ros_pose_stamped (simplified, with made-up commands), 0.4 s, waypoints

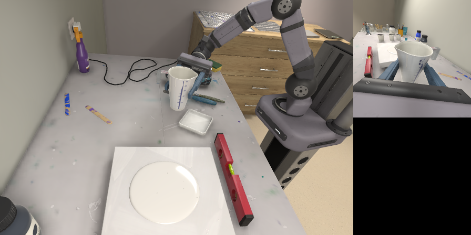R 527 -71 156, 64 72 -28, 75 -67 0, 77. Camera 766 502 557, -30 -70 -65, -95 29 12
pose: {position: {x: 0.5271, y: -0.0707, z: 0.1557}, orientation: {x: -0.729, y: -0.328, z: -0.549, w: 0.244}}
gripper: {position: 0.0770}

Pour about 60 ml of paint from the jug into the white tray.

pose: {position: {x: 0.4824, y: -0.0798, z: 0.1557}, orientation: {x: -0.716, y: -0.355, z: -0.540, w: 0.264}}
gripper: {position: 0.0670}
